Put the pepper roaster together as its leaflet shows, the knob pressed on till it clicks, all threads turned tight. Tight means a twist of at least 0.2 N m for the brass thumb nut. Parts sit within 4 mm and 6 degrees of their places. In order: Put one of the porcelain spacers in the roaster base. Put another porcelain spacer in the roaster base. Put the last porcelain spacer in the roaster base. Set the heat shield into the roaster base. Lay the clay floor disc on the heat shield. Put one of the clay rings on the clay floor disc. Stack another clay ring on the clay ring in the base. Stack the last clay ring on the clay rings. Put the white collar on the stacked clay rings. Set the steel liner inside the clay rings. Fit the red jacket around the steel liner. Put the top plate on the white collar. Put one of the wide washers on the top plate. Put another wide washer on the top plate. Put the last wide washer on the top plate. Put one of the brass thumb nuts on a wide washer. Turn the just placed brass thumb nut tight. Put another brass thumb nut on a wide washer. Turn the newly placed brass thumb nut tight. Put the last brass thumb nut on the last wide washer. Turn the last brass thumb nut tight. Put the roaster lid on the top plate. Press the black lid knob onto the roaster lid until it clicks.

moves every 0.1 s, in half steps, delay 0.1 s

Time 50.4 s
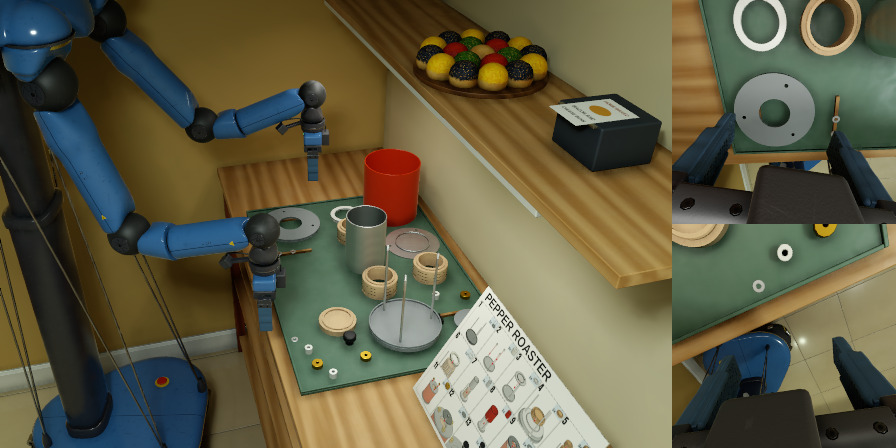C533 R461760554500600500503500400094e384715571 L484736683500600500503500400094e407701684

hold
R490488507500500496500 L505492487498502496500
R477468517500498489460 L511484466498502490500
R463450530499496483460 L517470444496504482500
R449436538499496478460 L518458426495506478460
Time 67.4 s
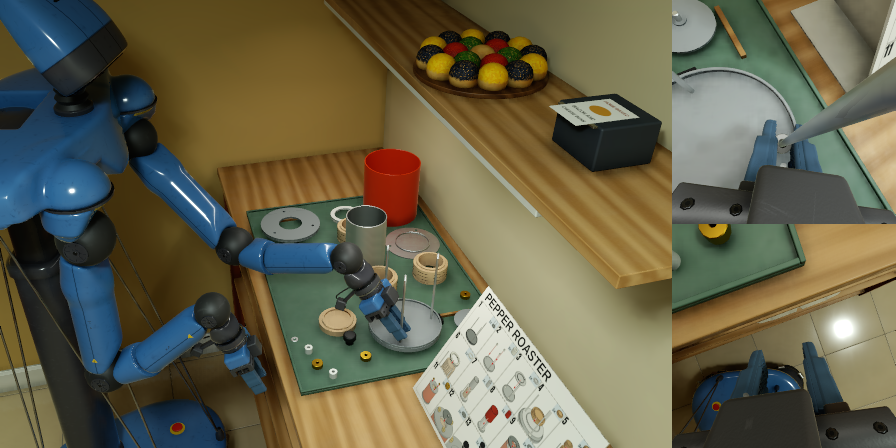C533 R459785524538592501511496401037e372779528 L541775554559577475462500408017e437746603

hold
L500500500
hold
hold
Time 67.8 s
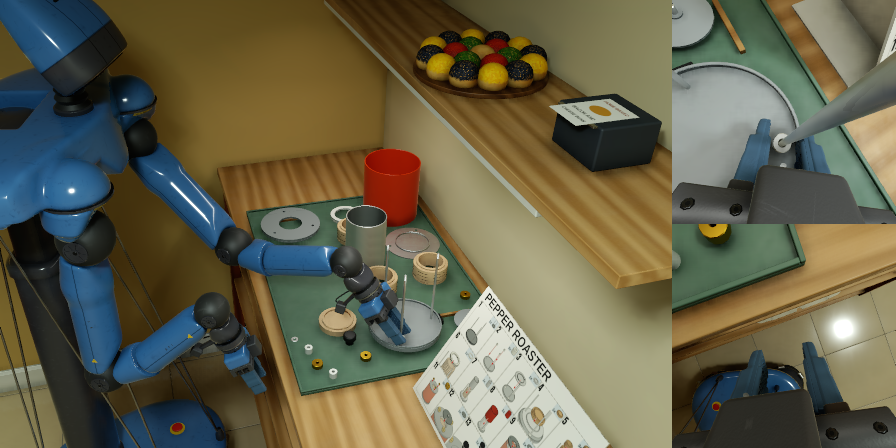C533 R459785524538592501511496401037e372779528 L541777554559577475462500408028e436747604

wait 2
L489478505
L480458509
L475458509
L473466508500502500500
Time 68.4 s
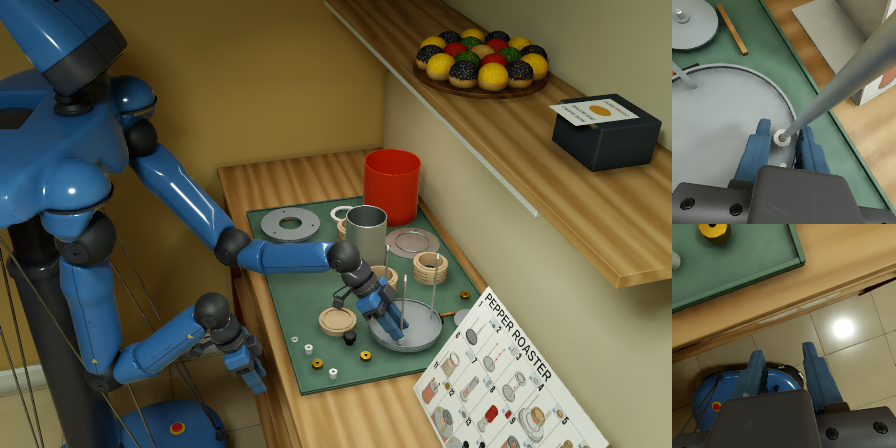C533 R459785524538592501511496401037e372779528 L539772555560576475462500408028e435748604

L459476501500506500500
L444488492500512500510
L429498473500518500500
L419506455500522500500
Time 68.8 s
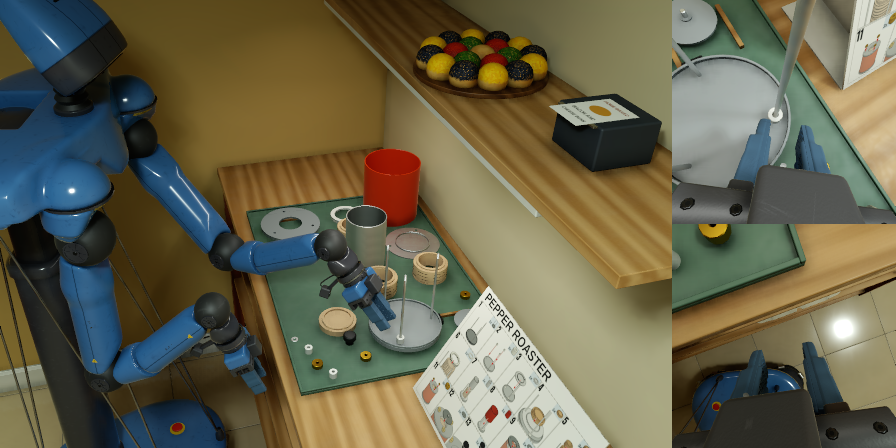C533 R459785524538592501511496401037e372779528 L530767555558576472457500410028e430753605

L414512444500524500500
L415514442500526500500
L419516442501526502500
L423516445501524502500
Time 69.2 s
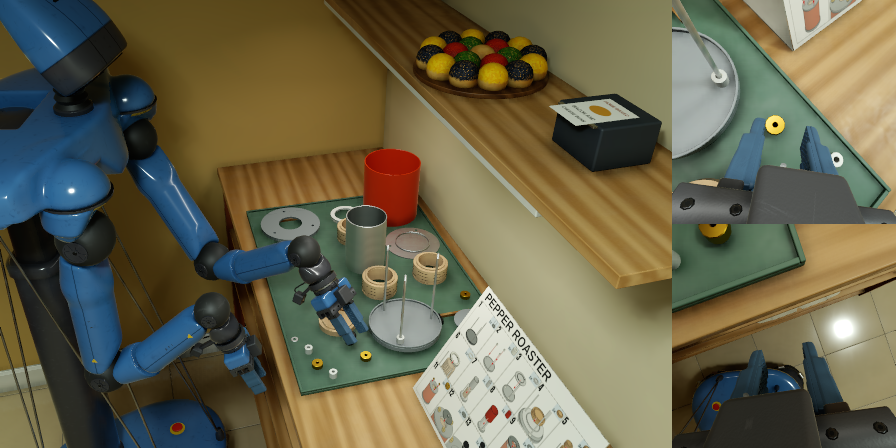C533 R459785524538592501511496401037e372779528 L511769544553576462441500419038e421760605

L438514455500520500500
L456508469500514500500
L476504485500508500500
hold
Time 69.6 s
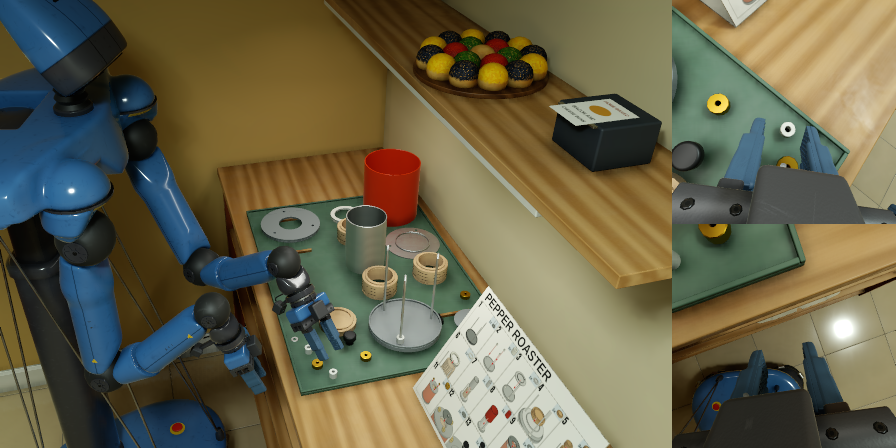C533 R459785524538592501511496401037e372779528 L498772534546577455430500429038e414763604

hold
hold
hold
L508510494
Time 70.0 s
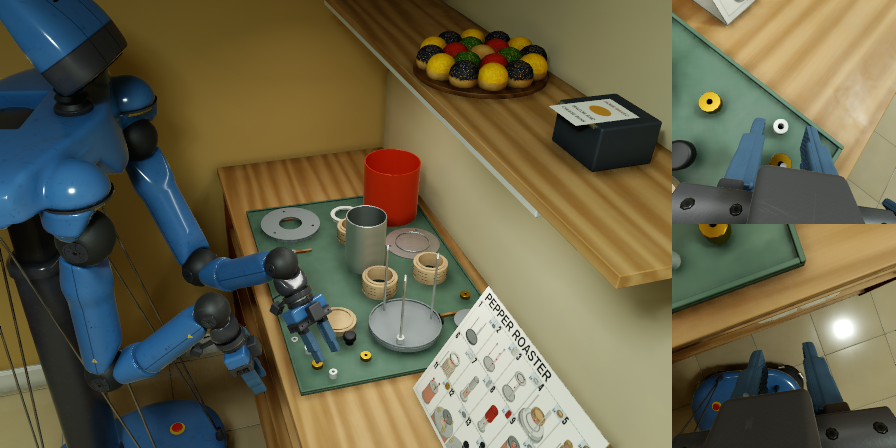C533 R459785524538592501511496401037e372779528 L497772533546576454429500429038e414764604

L518524486
L519532483
L515536485499500503500
L511534491
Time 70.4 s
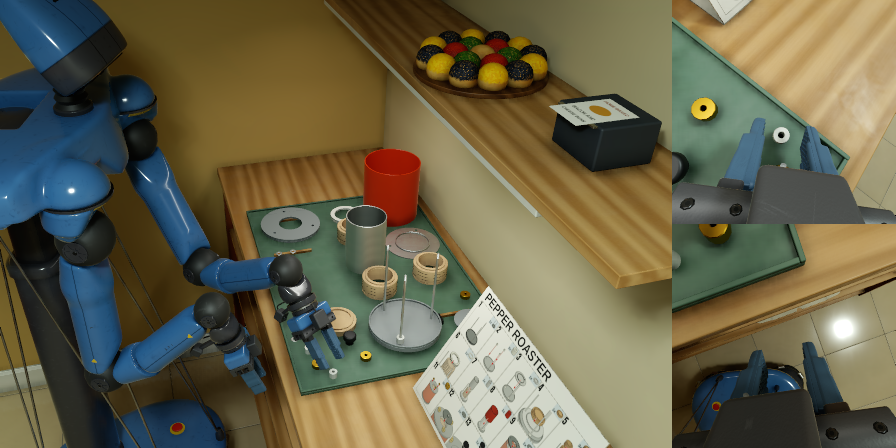C533 R459785524538592501511496401037e372779528 L500777531546576455429500429038e415763603

L505526498
L500514500
hold
L500500500
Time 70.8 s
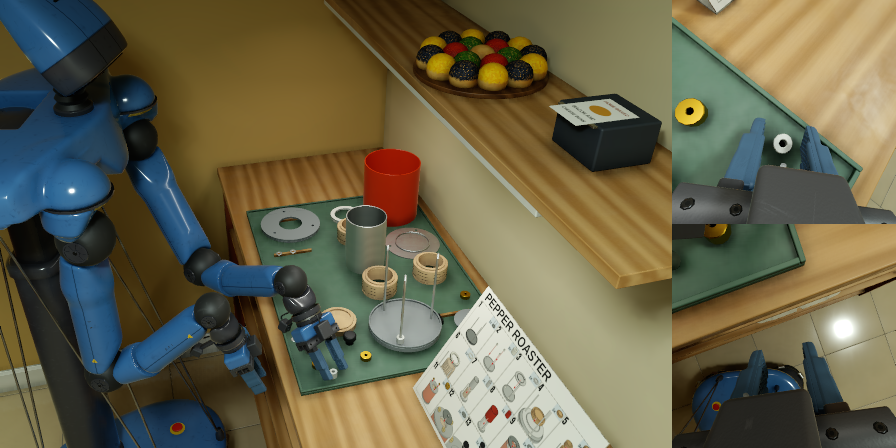C533 R459785524538592501511496401037e372779528 L501783529545577454429499429038e415763603

L500500500500500500474
hold
hold
hold
hold
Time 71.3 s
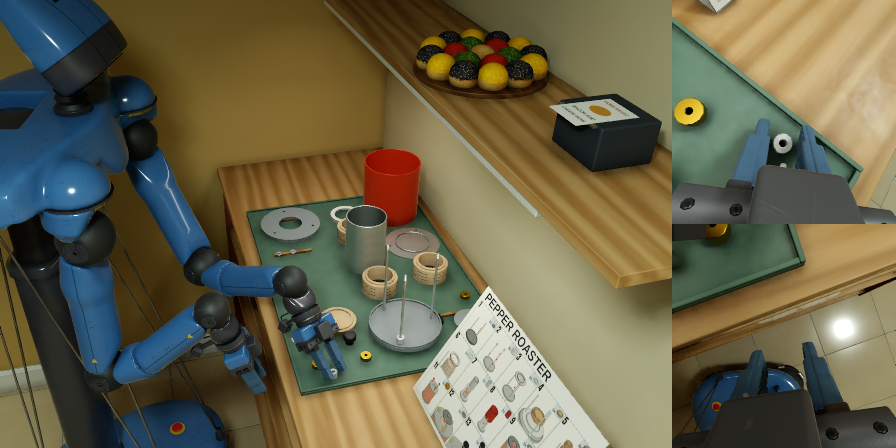C533 R459785524538592501511496401037e372779528 L501783529545577454429499429022e415763603

hold
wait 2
L501478502
L505456506
L513438520500498500500
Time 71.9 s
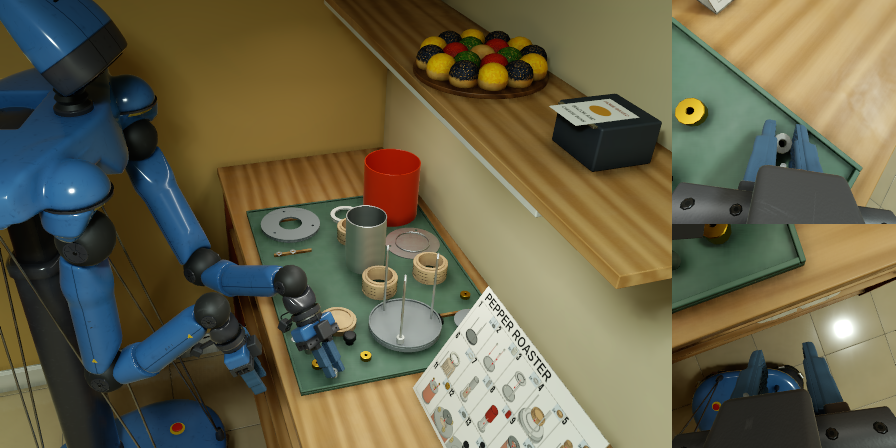C533 R459785524538592501511496401037e372779528 L501781530545577454429499429018e415762603

L523428536500496500500
L529422551500496500500
L535422559500496500500
L538424560500496500500
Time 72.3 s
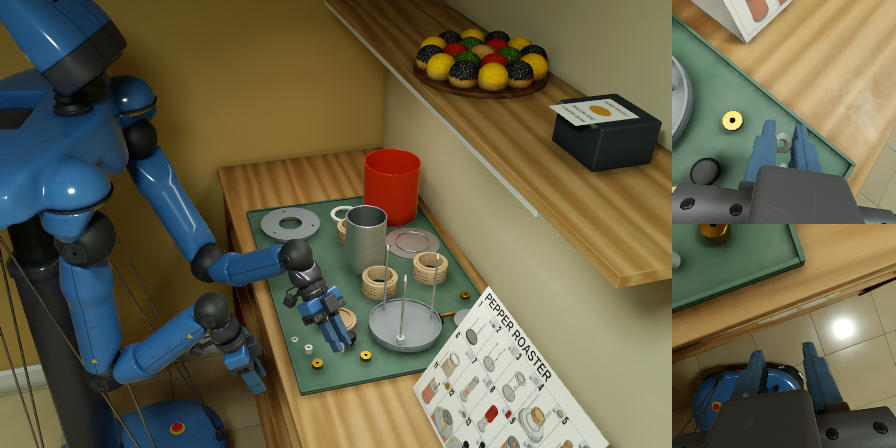C533 R459785524538592501511496401037e372779528 L506766537546577455431499428018e421759603

L538424560502496499500
L538426562502494499500
L538426562500494500500
L537426563500496500500
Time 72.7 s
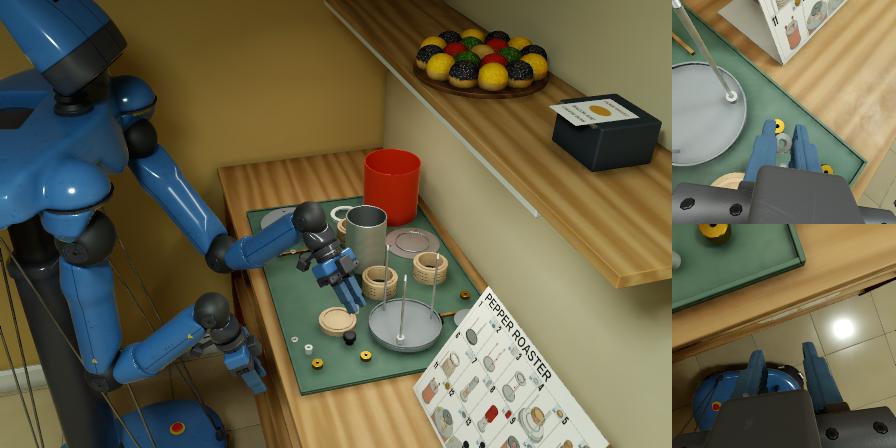C533 R459785524538592501511496401037e372779528 L514749551548577457433500425018e430753605

L537426564500496500500
L538428566500494500500
L541434567500494500500
L541446567500496500500
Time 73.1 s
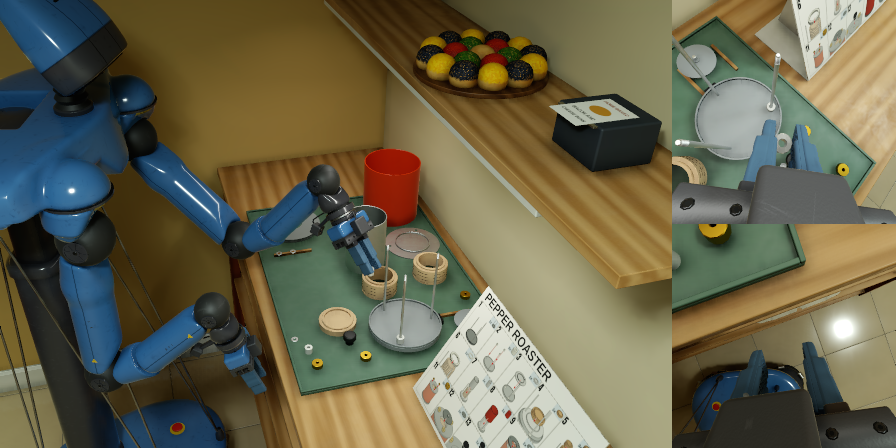C533 R459785524538592501511496401037e372779528 L523733565549577459436500423018e441744609

L538462566500496500500
L532486556500496500500
L523504542500496500500
L513506525
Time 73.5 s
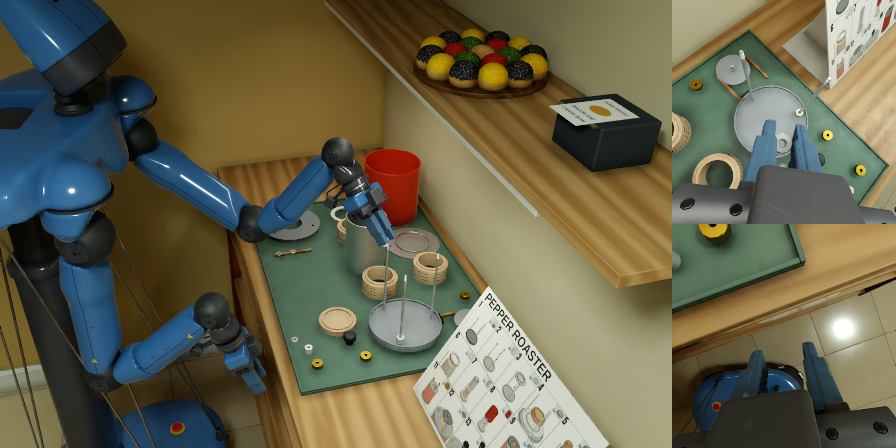C533 R459785524538592501511496401037e372779528 L531725579550577460439499421018e448737616

hold
hold
hold
hold
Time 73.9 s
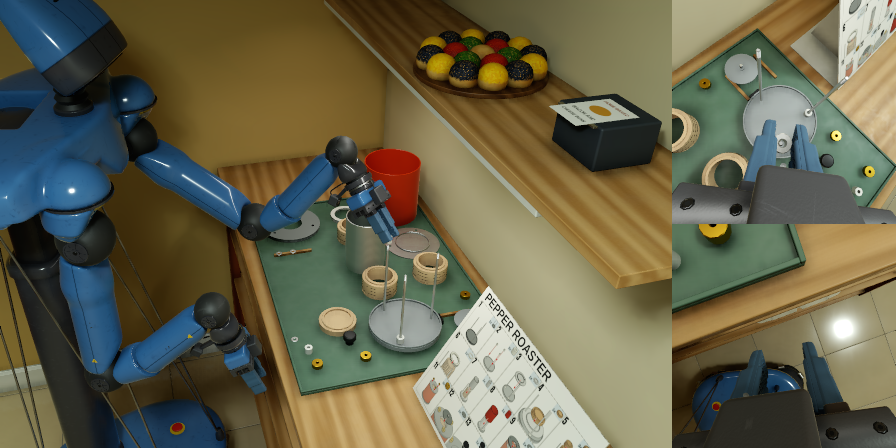C533 R459785524538592501511496401037e372779528 L533725582551577461439499420018e449737618

hold
L500504500
L500508500
L499510498498500501500
L498510501
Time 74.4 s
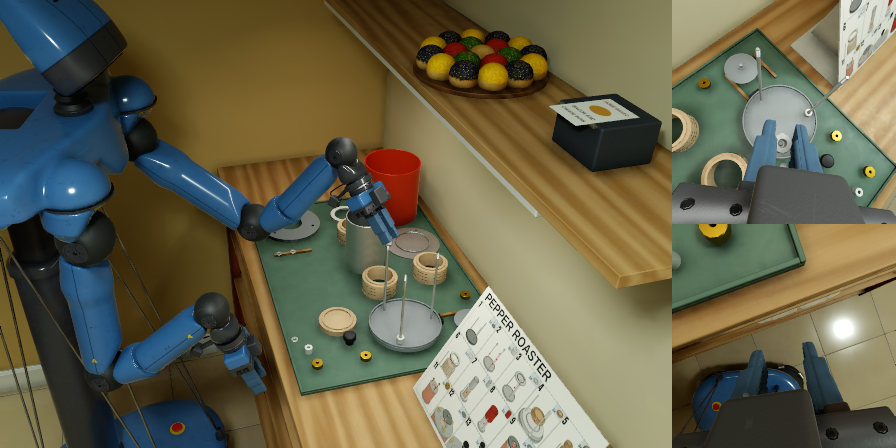C533 R459785524538592501511496401037e372779528 L533726582551577461439499420018e448738618

L498508501
L500508500
L500508500
L500504500
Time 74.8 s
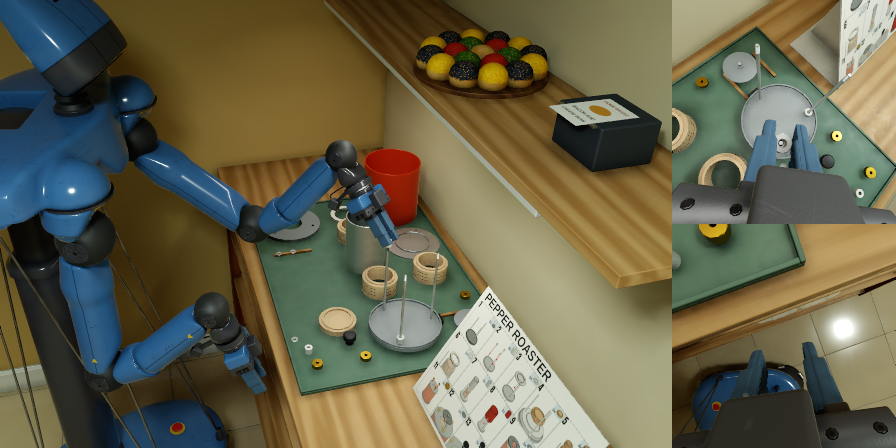C533 R459785524538592501511496401037e372779528 L533728582551576460439499420018e447739618

hold
hold
L498520501
L498544501
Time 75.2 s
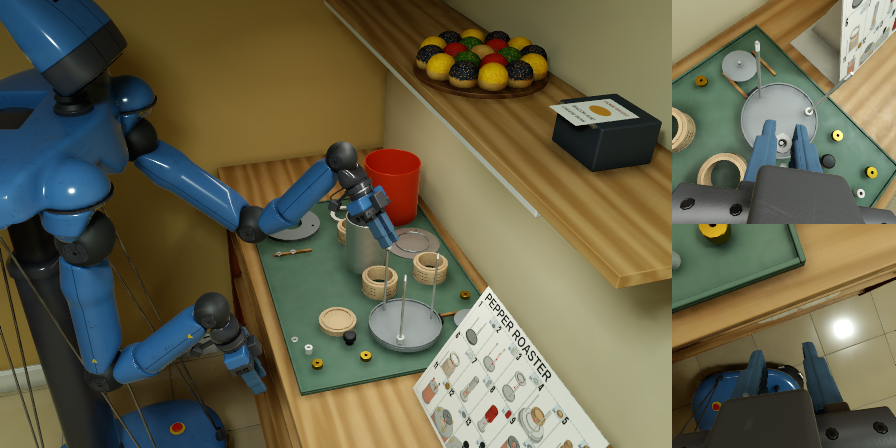C533 R459785524538592501511496401037e372779528 L533729582551577460439499420018e447740618

L500566500
L500588500
L500588500
L500588500
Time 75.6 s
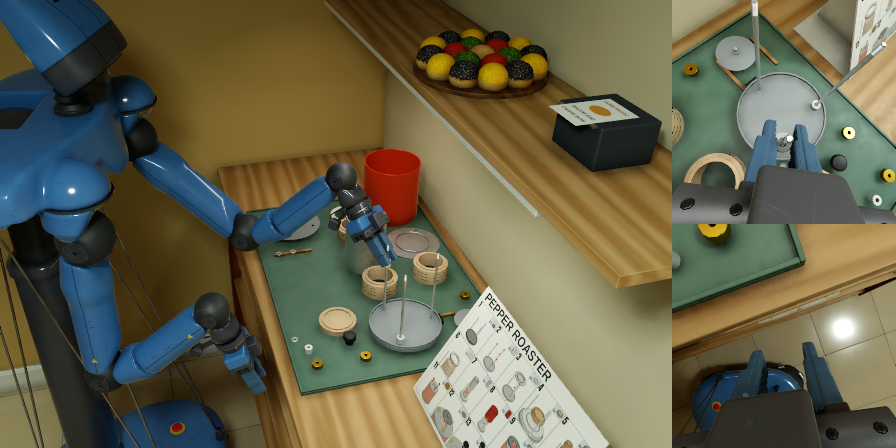C533 R459785524538592501511496401037e372779528 L533745582550577460439498420017e442747619

L498586501
L498586501
L500584500
L500576500
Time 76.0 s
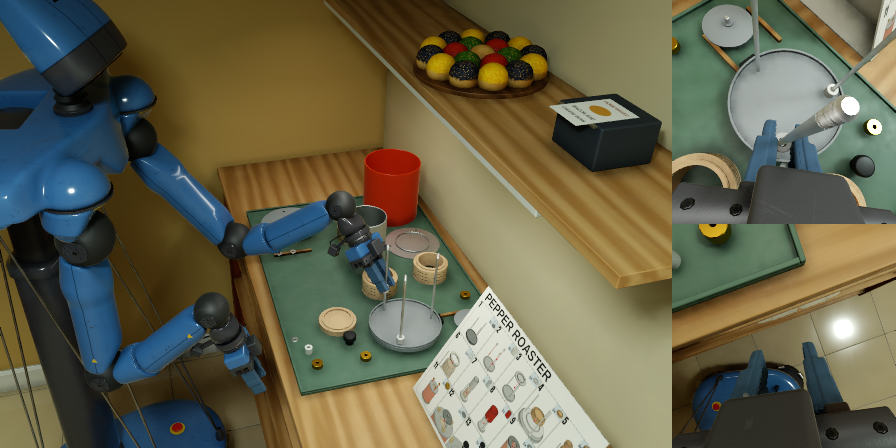C533 R459785524538592501511496401037e372779528 L533764582550577460439498420017e434755621

L498560501
L498540501500500500511
L500520500
hold
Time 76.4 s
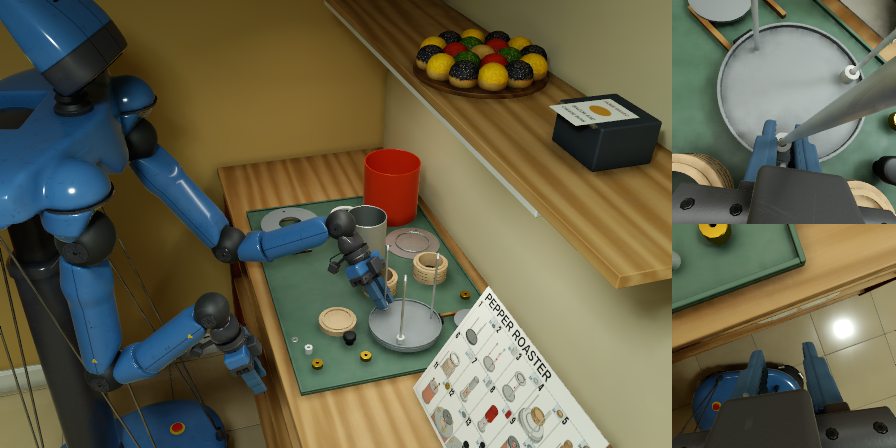C533 R459785524538592501511496401037e372779528 L533776582550577460439498421017e430759622

hold
hold
hold
R517490519502496495500 L490478507
R538480540505492487500 L482458513
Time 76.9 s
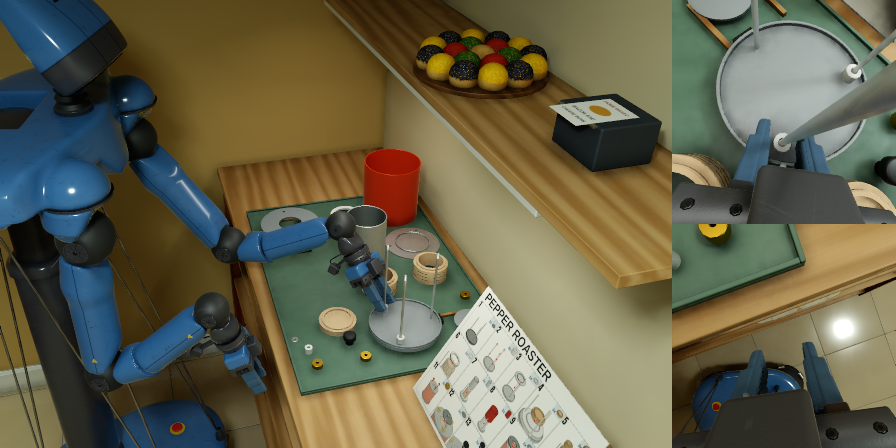C533 R459785524538592501511496401037e372779528 L533777582550577460439498420028e430759622

R552472558506490480500 L478454519
R562464571507488477500 L471454519
R564462574506486475500 L457448521495500498500
R562464571506486475500 L444440521491500495500
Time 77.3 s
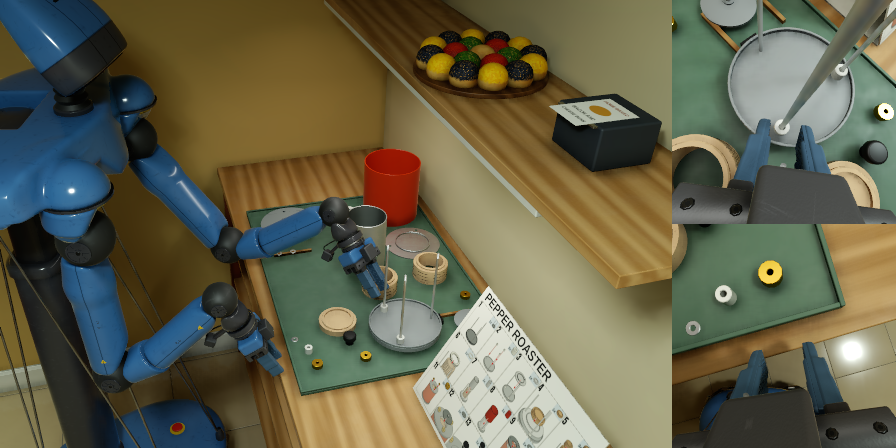C533 R469779536550586508518499402037e378779527 L528767586551576460439499420028e429760623

R549468557506490480500 L433434521490498493500
R534476542507494486500 L427430517488498492500
R516488521505496491500 L423432514486500493500
R505496506 L422432513486500493500
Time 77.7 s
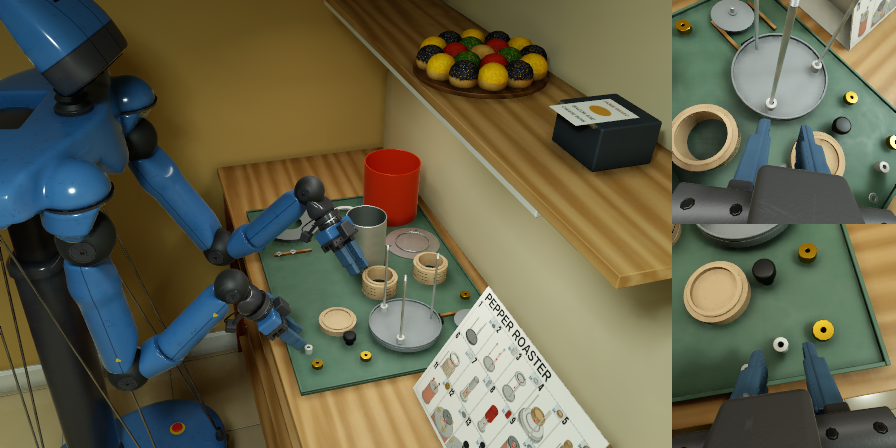C533 R481773549561578516525500403037e385779529 L514753590555570455440495420028e423765627

L423432514486498493500
L423432514486498493500
L425432514488500492500
L431436511488500492500
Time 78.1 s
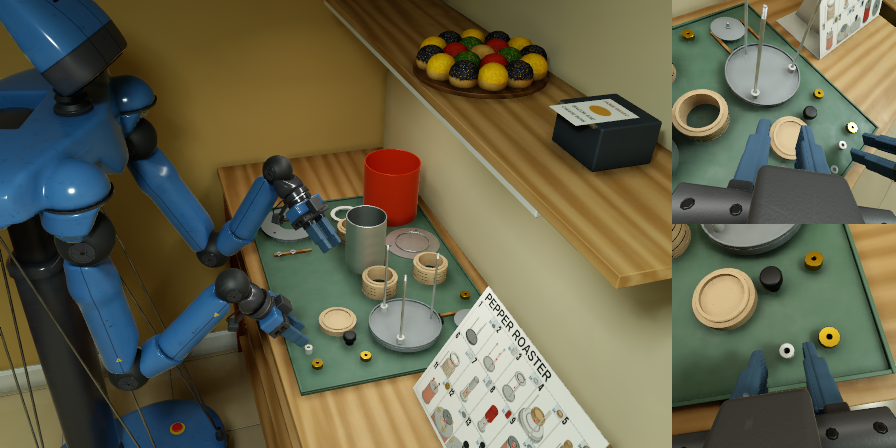C533 R481772550562577517526500403037e385779529 L496738593559562449441490420028e418768629

L442448508489500494500
L459464507492500497500
L480480504
L494494501497500499500
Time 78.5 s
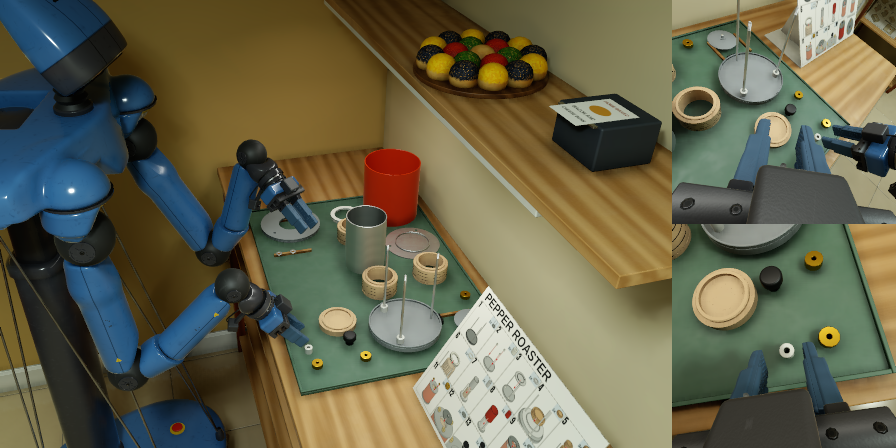C533 R481772550562576517526500403037e385779529 L484726596562555445441487421028e417768631

hold
L500500500500500500500
R500502500
R510512502
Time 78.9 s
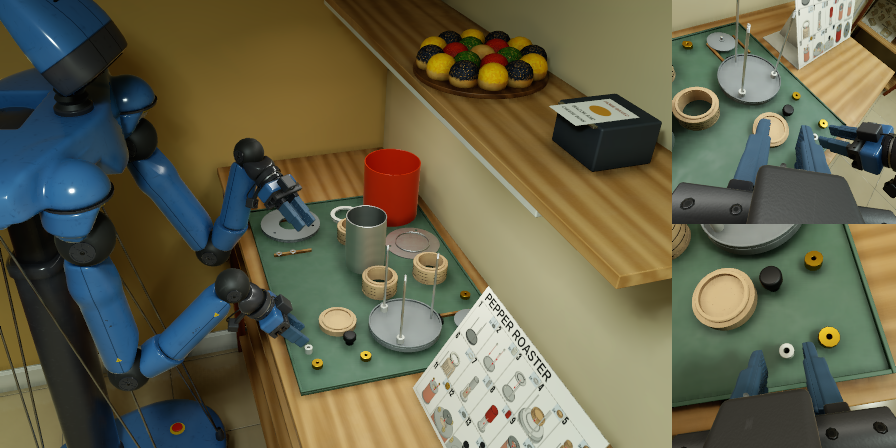C533 R481772550562577517526500403037e385779529 L483726596563554444441487421028e417768631

R519522504
R524530505
R522536505
R512534503
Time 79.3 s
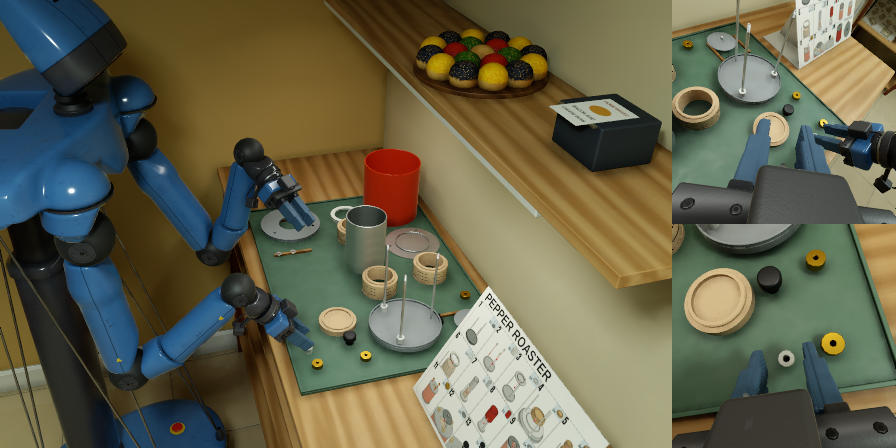C533 R485777550562577517526500403037e385779529 L483726596563555444441487421028e417768631

R505526502
R500514500
hold
hold
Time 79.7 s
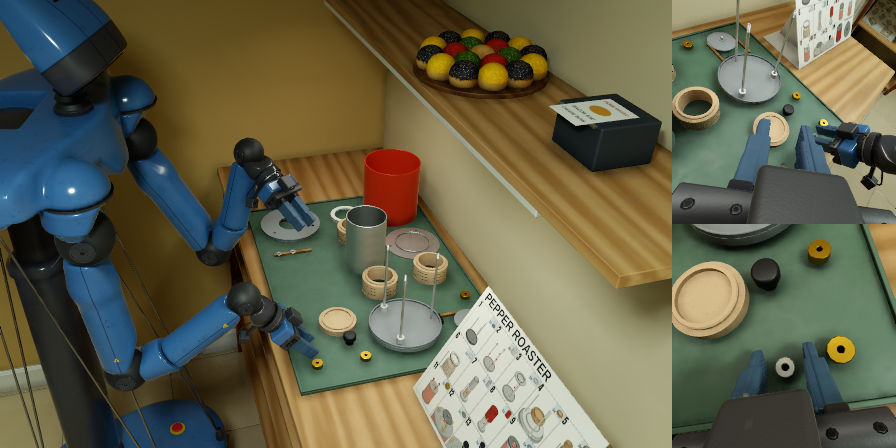C533 R487783551562577517526500403037e383779528 L483726596563555444441487421028e417768631

R500498500498500501475
hold
hold
R500500500
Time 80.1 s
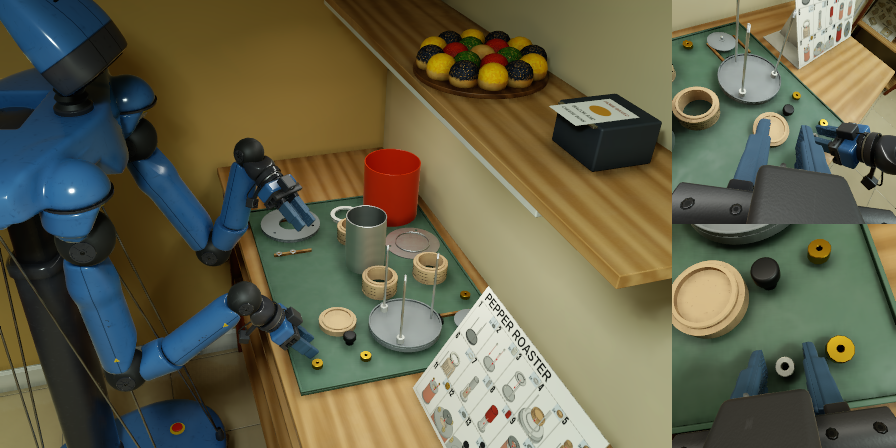C533 R487783551562577516526500403037e383779528 L483726596563555444441487421028e417768631

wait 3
R500500500500500500494
hold
hold
R503480501
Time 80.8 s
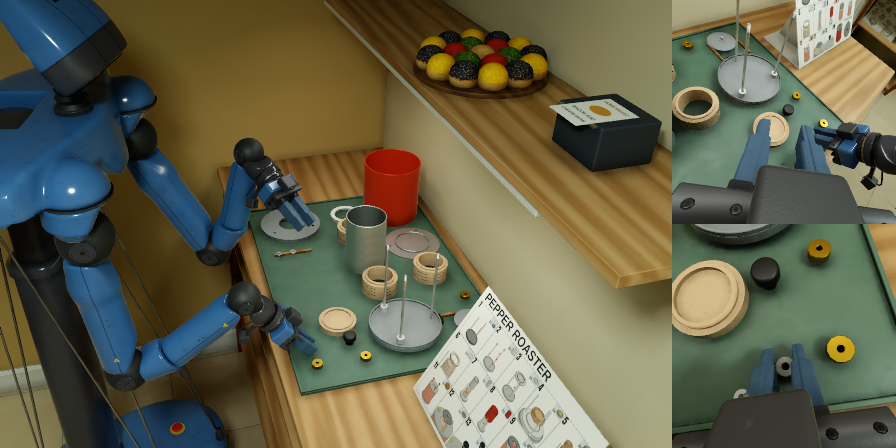C533 R487783551562577516526500403017e383779528 L483726596563555444441487421028e417768631

R508458503
R526446508
R547438516
R564436522
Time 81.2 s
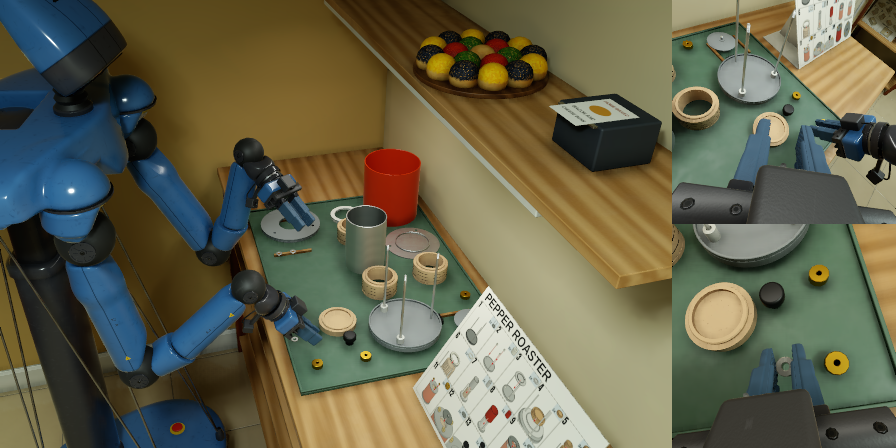C533 R491773552562577516526500403017e390778530 L483726596563555444441487421028e417768631

R575436526
R578436527
R578436527
R580438528
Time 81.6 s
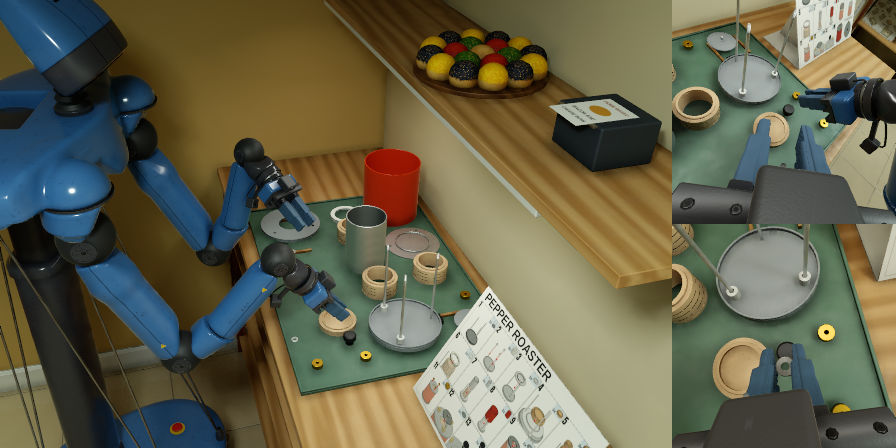C533 R507759558562577516526500403017e413771535 L483726596563555444441487421028e417768631

R580438528
R579438526
R579438526
R580440528
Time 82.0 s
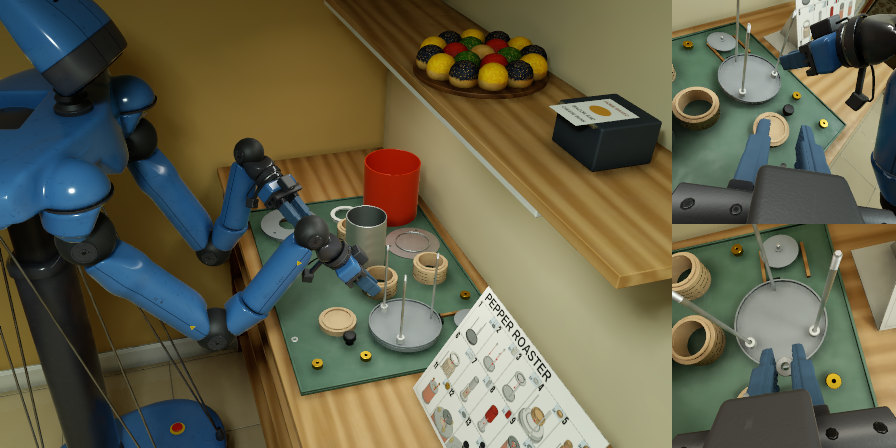C533 R525746564561577516526500403017e433759541 L483726596563555444441487421028e417768631

R580440528
R580440528
R583442529
R583452529
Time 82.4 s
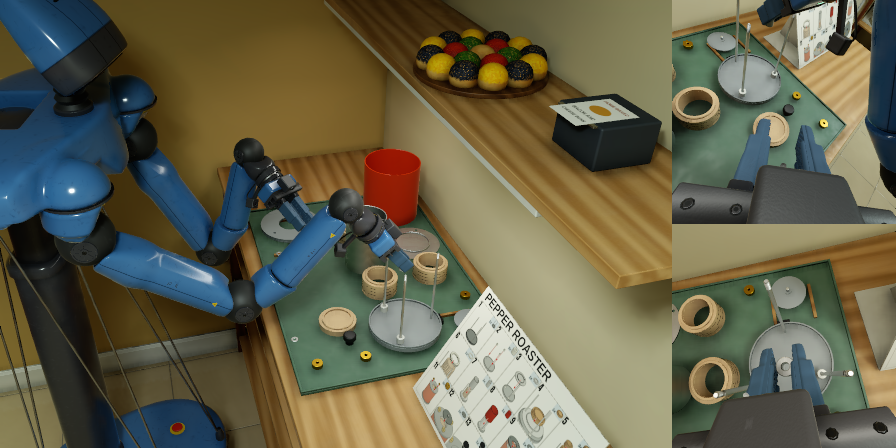C533 R544733570561577516526500403017e448743545 L483726596563555444441487421028e417768631

R581462530
R570476524
R552488518
R528498509
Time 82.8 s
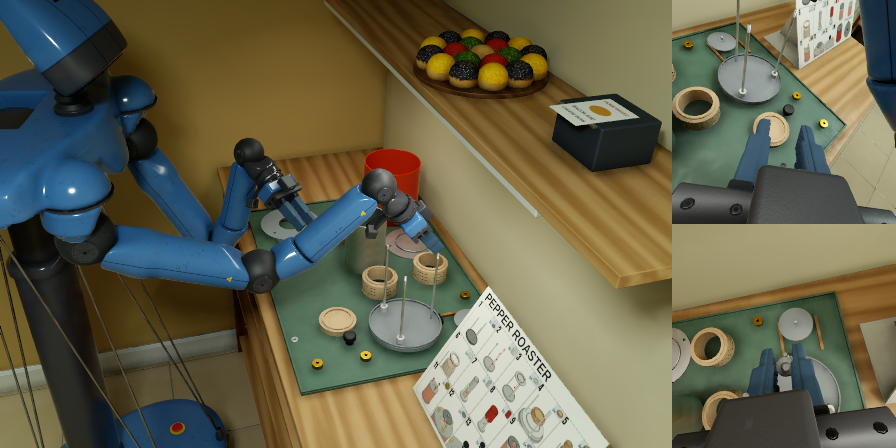C533 R560725576561577516526499403017e458724549 L483726596563555444441487421028e417768631

hold
R499502498
hold
hold
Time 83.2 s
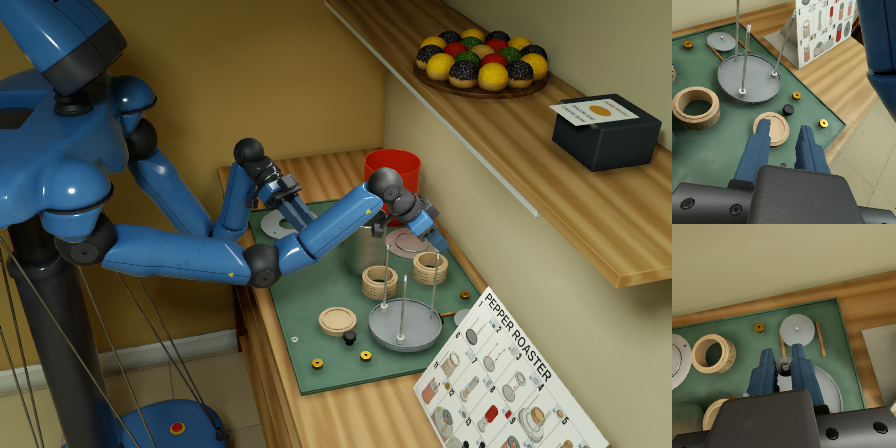C533 R562725576562577516526500403017e460721549 L483726596563555444441487421028e417768631

hold
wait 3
R499502498
R499506498
R499508498
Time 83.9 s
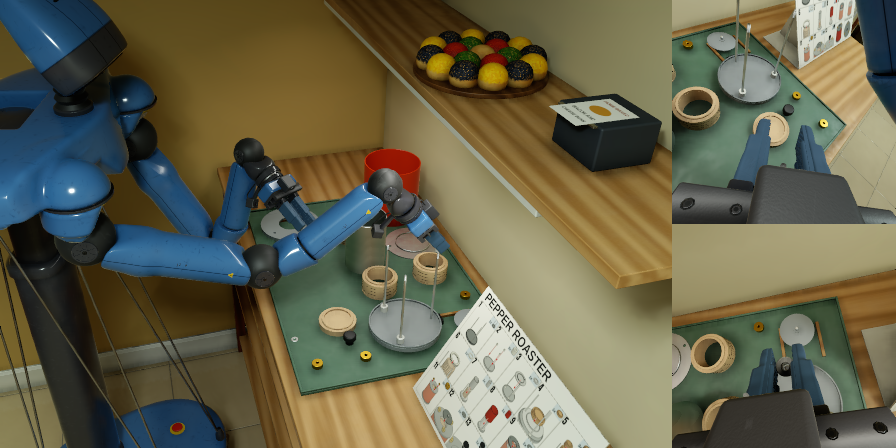C533 R562726576562577516526500403017e460721549 L483726596563555444441487421028e417768631

R497508499
R497508499
R500508500
R500508500
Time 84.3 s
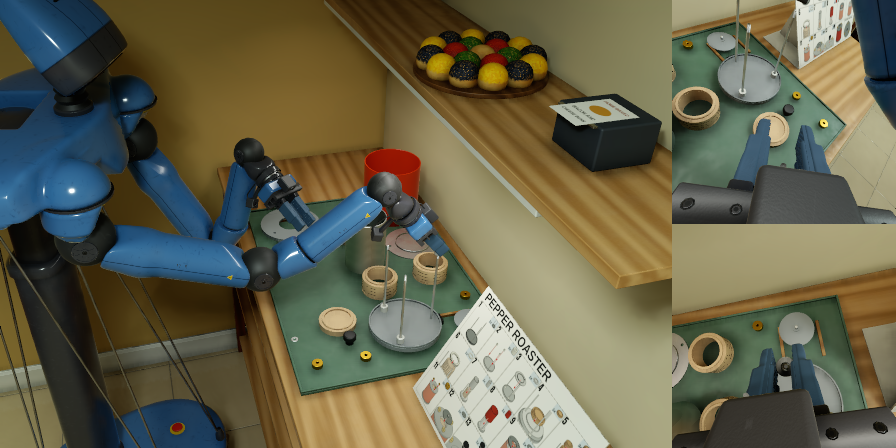C533 R562728576562577516526500403017e459723549 L483726596563555444441487421028e417768631

R500506500
R500502500
hold
hold
hold
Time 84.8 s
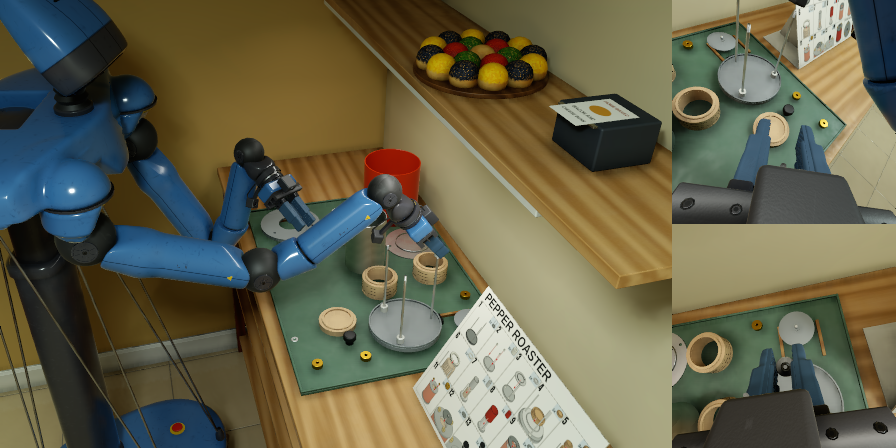C533 R562729576562577516526500403017e459723549 L483726596563555444441487421028e417768631

hold
hold
R497498499
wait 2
R500520500
R500544500
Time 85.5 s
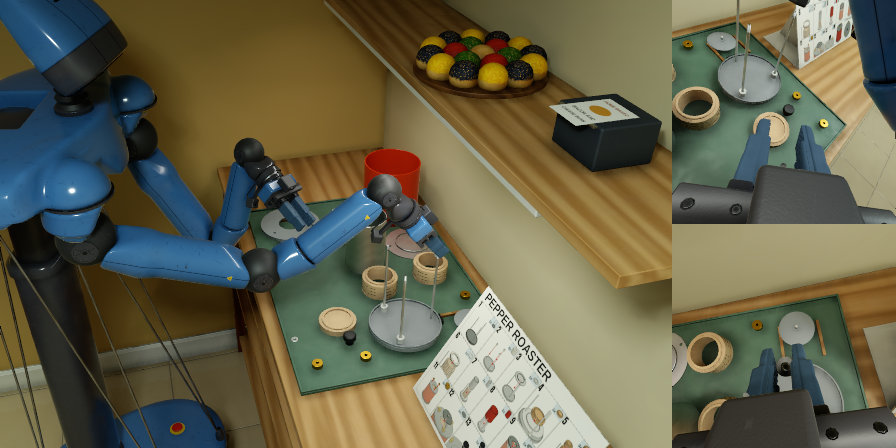C533 R562729576562577516526500403017e459724549 L483726596563555444441487421028e417768631

R500564500
R500582500 L502500499
R500586500
R500588500
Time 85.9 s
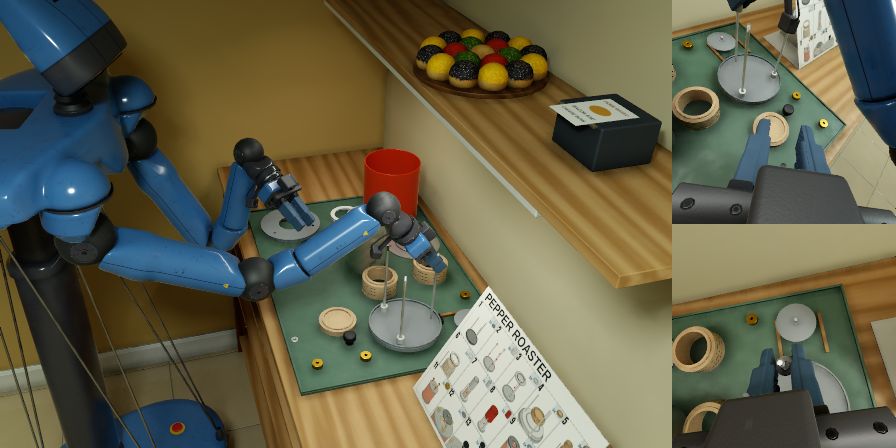C533 R562742576562577516526500403017e456730548 L483726596563555444441487421028e417768631

R497588499
R497588499
R500582500
R500574500
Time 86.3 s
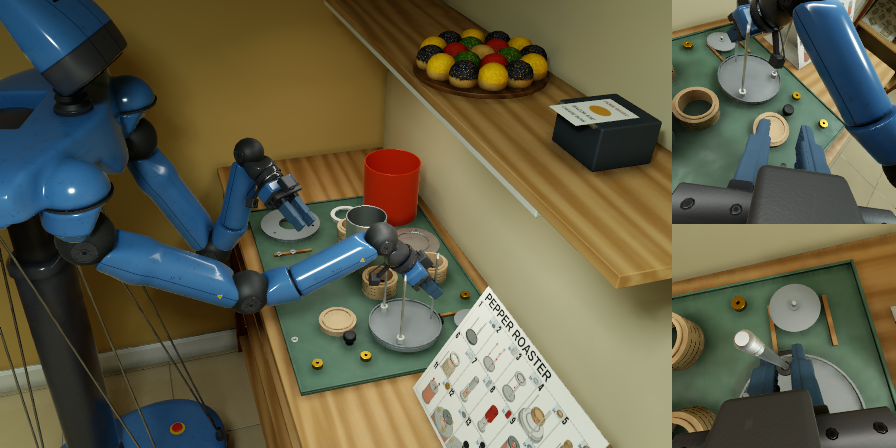C533 R562762576562577516526500403017e451738547 L483726596563555444441487421028e417768631

R498558501
R498542501502500499511
R498520501
R499506498
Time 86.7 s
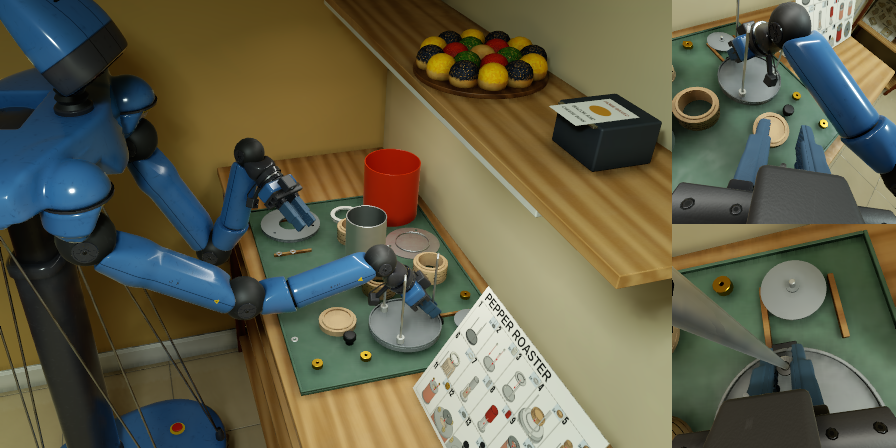C533 R562776576562577517526500403017e449741546 L483726596563555444441487421028e417768631

hold
hold
hold
hold
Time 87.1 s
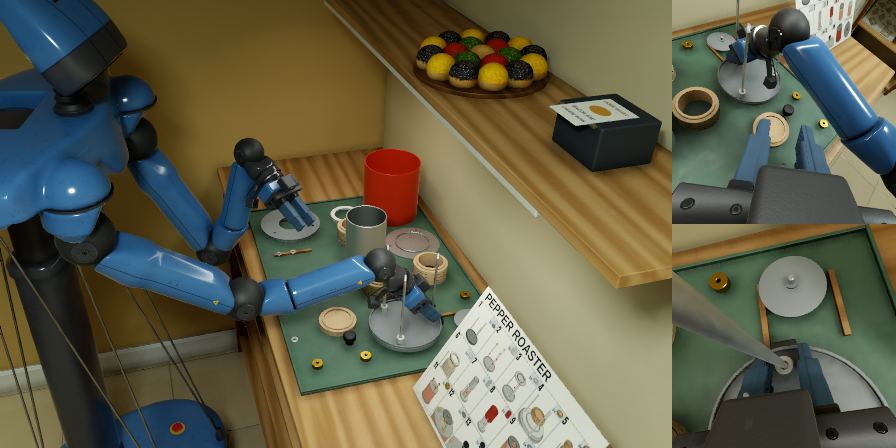C533 R562777576562577517526500403028e449742546 L483726596563555444441487421028e417768631

hold
R488476499
R481456496
R483460497
R489472496499500503500
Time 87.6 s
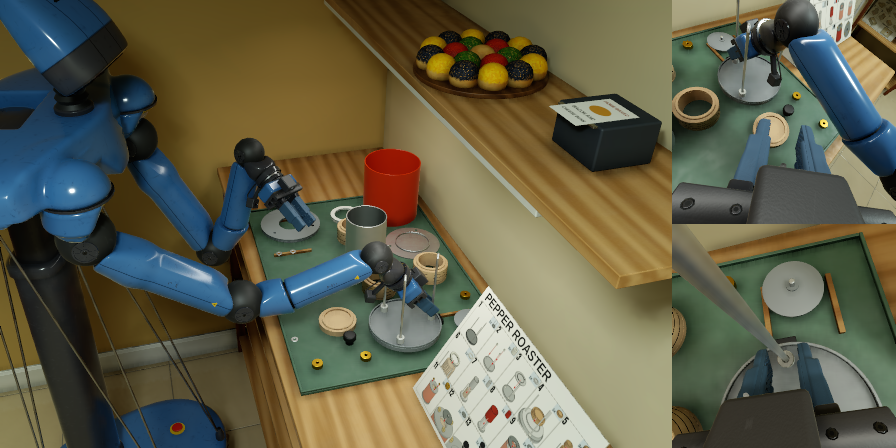C533 R559771576562576517526500403028e448743546 L483726596563555444441487421028e417768631

R489482496
R482486493
R457490486501500497500
R435490481
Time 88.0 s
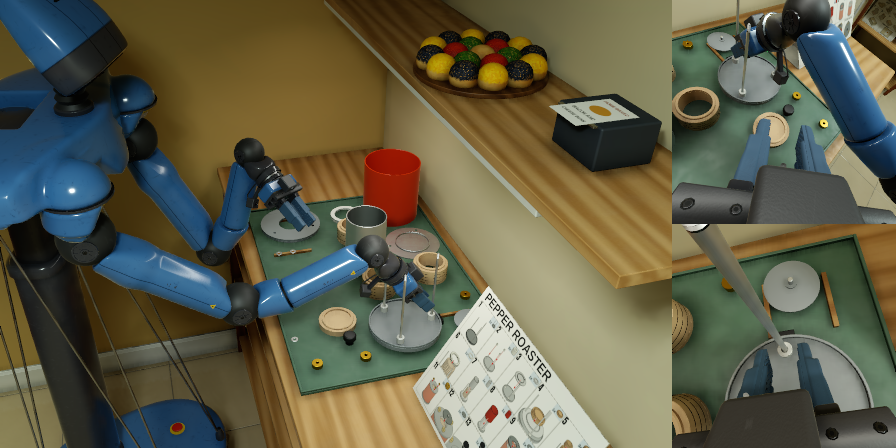C533 R556767574561577517526500403028e447745545 L483726596563555444441487421028e417768631

R416492474501500497500
R405494472
R398500473499500498500
R398504473499500498534
